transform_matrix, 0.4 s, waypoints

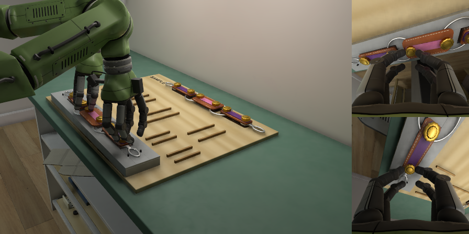R 315 -176 69, 6 -10 -99, 89 46 1, 21, tips 19 -20 147, 18 17 147, -18 19 147, -18 -19 147. L 297 41 72, -20 6 -98, -29 -96 0, 19, tips 18 17 147, 18 -17 147, -18 -19 147, -18 19 146. Base. Camera -7 -791 442, 54 72 -43, 81 -59 2
right matrix: -0.457 0.888 0.058 0.315 0.882 0.460 -0.097 -0.176 -0.113 0.007 -0.994 0.069; gripper: 0.021; thumb: 0.019 -0.020 0.147; index: 0.018 0.017 0.147; middle: -0.018 0.019 0.147; ring: -0.018 -0.019 0.147
left matrix: 0.936 -0.293 -0.197 0.297 -0.287 -0.956 0.062 0.041 -0.207 -0.001 -0.978 0.072; gripper: 0.019; thumb: 0.018 0.017 0.147; index: 0.018 -0.017 0.147; middle: -0.018 -0.019 0.147; ring: -0.018 0.019 0.146
base: 0.000 0.000 0.000

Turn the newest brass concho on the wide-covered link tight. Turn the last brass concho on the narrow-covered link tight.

right matrix: -0.437 0.898 0.057 0.314 0.891 0.441 -0.106 -0.178 -0.121 0.005 -0.993 0.078; gripper: 0.029; thumb: 0.018 -0.024 0.146; index: 0.018 0.025 0.147; middle: -0.018 0.025 0.147; ring: -0.018 -0.025 0.147
left matrix: 0.928 -0.318 -0.196 0.295 -0.311 -0.948 0.067 0.041 -0.207 -0.001 -0.978 0.083; gripper: 0.027; thumb: 0.019 0.023 0.147; index: 0.018 -0.024 0.147; middle: -0.018 -0.024 0.146; ring: -0.018 0.025 0.147
